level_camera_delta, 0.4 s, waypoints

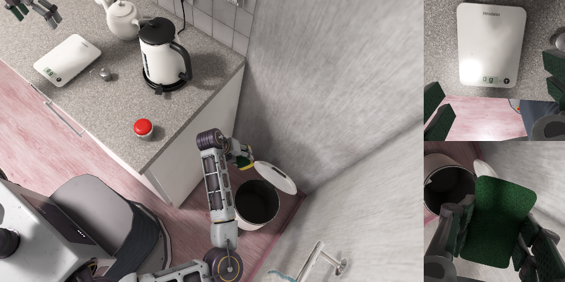R 133 1029 380, 58 81 4, 80 -58 16, 53. L -555 643 711, 0 100 0, 95 0 -30, 112. Camera 1765, 1 92 40, 100 -1 0

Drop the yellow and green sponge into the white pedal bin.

R525586486509512498498 L500500500
